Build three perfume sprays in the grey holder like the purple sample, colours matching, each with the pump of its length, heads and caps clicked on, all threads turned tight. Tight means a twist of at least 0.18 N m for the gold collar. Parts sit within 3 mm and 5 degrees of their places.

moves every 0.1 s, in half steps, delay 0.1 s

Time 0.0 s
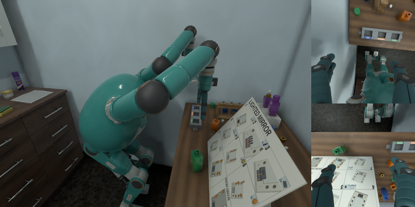C527 R552586403501600500519500598126t500425646i512574647m488574647e501550352 L554577506500600500481500402126t500575645i512426647m488426647e511554456

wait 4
Re499494498 Le499496498
R500502500
R500502500e497490497 L500502500e499494498
Re497490497 Le499496496
Re497486497 Le499492496
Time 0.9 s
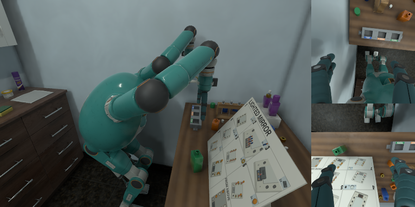C527 R552586403501600500519500598126t500425646i512574647m488574647e501549352 L554577506500600500481500402126t500575645i512426647m488426647e510553456

hold
Re497486497 Le497492497
Re497482497 Le497490495
Re497480497 Le495486495
Re497482497 Le490480497
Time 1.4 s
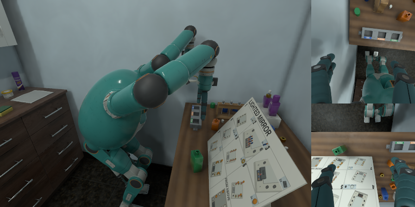C527 R552586403501600500519500598126t500425646i512574647m488574647e500545351 L554577506500600501481501402126t500575645i512426647m488426647e510551455

Re496480499 L502502501e473458501
Re496478499 Le464446502
Re497478497 Le472454502
R500502500e497476497 Le481462501
Re496476499 Le485466500
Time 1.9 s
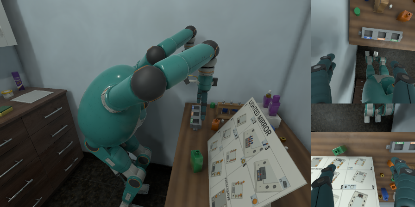C527 R552586403501600500519500598126t500425646i512574647m488574647e499539351 L554578507500600500481500402126t500575645i512426647m488426647e504541455

Re496474499 Le485464500
Re496474499 Le487464501
Re496472501 Le487462502
R500502500e496474501 Le489466501
Re496474501 Le491468502
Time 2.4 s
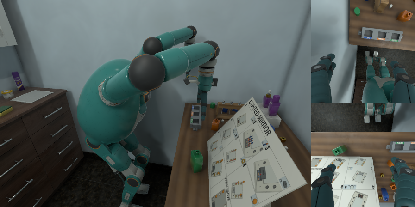C527 R552586403501600500519500598126t500425646i512574647m488574647e498532351 L554578507500600500481500402126t500575645i512426647m488426647e500531455

Re495470503 Le493468502
Re497472503 Le494470500
Re497472503 Le496472501
Re496472505 Le496474501
Re496474505 Le496476501
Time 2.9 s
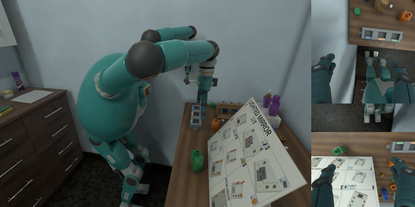C527 R552586403501600500519500598126t500425646i512574647m488574647e497525352 L554578507500600500481500402126t500575645i512426647m488426647e499523456

Re496476505 L501500498e497478503
Re496476507 Le497480503
R498500499e496478507 L500500500e497482503
Re496478507 Le497482503
Re496482507 L500498500e497484503
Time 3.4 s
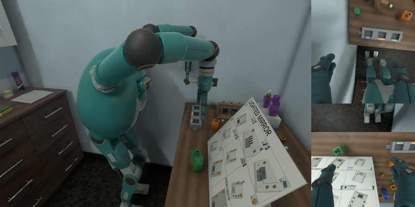C527 R552586403500600500519500598126t500425646i512574647m488574647e496518353 L554578506500600500481500402126t500575645i512426647m488426647e498517457

R500498500e496482507 Le497486503
Re496488505 Le499490502
L500496500
Re496488505
R498506499
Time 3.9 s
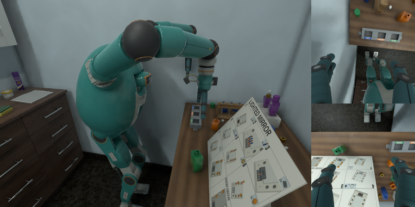C527 R552586403501600500519500598126t500425646i512574647m488574647e495514355 L554578506500600500481500402126t500575645i512426647m488426647e497513457

Re493488502 L502492501e495488503
hold
hold
hold
hold
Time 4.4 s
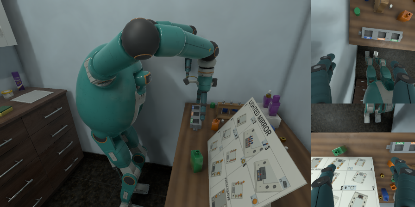C527 R552587403500600500519500598126t500425646i512574647m488574647e495513356 L554578507500600500481500402126t500575645i512426647m488426647e497513458

hold
L498498499
R499498498500504500500t500505500i500495500m500495500
R496506486500518500500t500512500i500488500m500488500
R492516471500534500500
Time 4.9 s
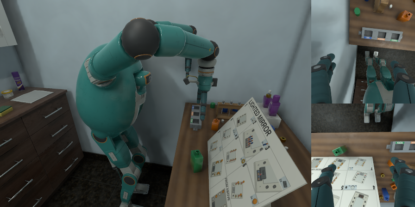C527 R552586403501600500522500598126t500428646i512571647m488571647e495513356 L554577506500600500481500402126t500575645i512426647m488426647e497513458

R487526457500548500500t500510499i500489499m500489499
R486530448500560500500t500507500i500489500m500489500
R485532444500564500500t500506500i500489500m500489500e470508475
R485532444500566500500t500505500i500488500m500488500e467504476
R485530444500566500500t500506500i500489500m500489500e471506479
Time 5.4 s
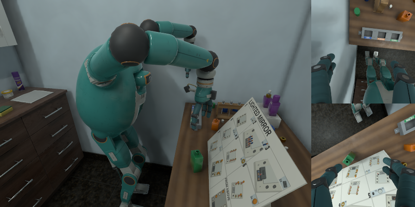C527 R548594390500600500566500575094t500442646i512553647m488553647e489515350 L554577506500600500481500402126t500575645i512426647m488426647e497513458

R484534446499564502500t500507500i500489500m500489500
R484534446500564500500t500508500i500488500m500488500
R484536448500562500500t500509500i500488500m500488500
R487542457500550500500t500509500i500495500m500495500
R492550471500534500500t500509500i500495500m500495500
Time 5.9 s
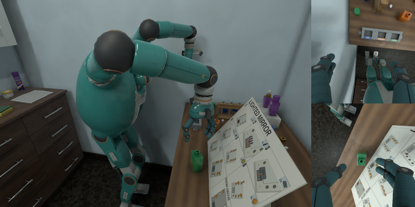C527 R544603376500600500596500526066t500453646i512536647m488536647e481518344 L554577506500600500481500402126t500575645i512426647m488426647e497512458

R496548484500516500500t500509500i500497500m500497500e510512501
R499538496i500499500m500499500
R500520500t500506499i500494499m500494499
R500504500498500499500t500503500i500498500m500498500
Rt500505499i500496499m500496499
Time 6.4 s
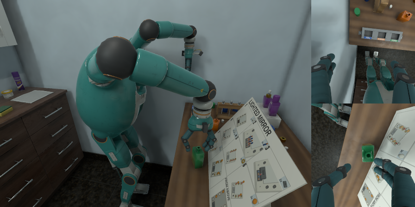C527 R543613373500600500599500516051t500463645i512532646m488532646e482522343 L554577506500600500481500402126t500575645i512426647m488426647e497513458

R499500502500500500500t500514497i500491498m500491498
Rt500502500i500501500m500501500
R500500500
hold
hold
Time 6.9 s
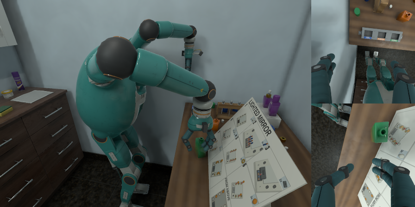C527 R543613373500600500599500516044t500468645i512530646m488530646e482521344 L554577506500600500481500402126t500575645i512426647m488426647e497513458

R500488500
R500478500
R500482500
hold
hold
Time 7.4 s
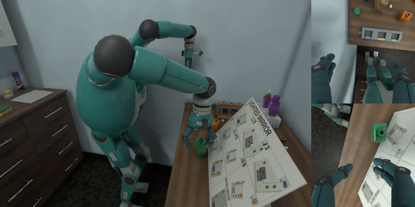C527 R543610373500600500599500516047t500467645i512532646m488532646e481521343 L554577506500600500481500402126t500575645i512426647m488426647e497513458

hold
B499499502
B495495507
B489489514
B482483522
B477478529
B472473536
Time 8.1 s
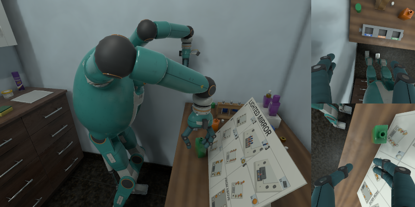C527 R542610374500600500598500519047t500467645i512532646m488532646e481521342 L548578507500600500485500401126t500575645i512426647m488426647e492513456

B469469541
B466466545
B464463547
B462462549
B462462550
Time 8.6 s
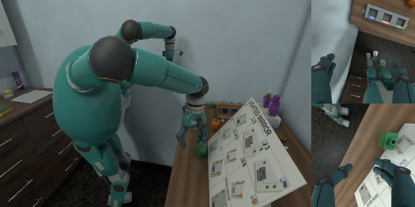C527 R536610375500600500594500534047t500467645i512532646m488532646e482521334 L522577508500600500500500400126t500575645i512426647m488426647e475512449

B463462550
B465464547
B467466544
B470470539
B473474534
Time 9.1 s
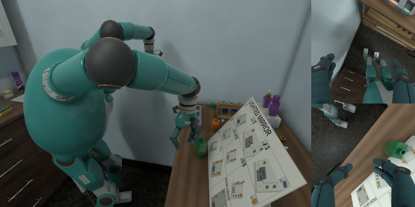C527 R530610375500600500586500550047t500467645i512532646m488532646e484521326 L492577504500600500518500402126t500575645i512426647m488426647e456512438

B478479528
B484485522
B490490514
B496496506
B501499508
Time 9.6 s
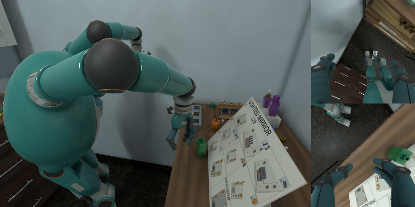C527 R527610375500600500581500559047t500467645i512532646m488532646e485521321 L476577499500600500527500404126t500575645i512426647m488426647e447513430

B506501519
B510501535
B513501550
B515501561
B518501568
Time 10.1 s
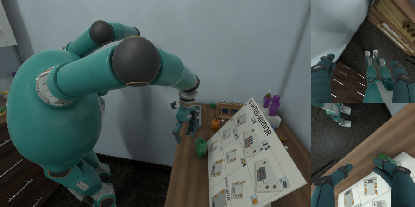C527 R534610389500600500575500566047t500467645i512532646m488532646e498521331 L472577508500600500537500407126t500575645i512426647m488426647e450513436

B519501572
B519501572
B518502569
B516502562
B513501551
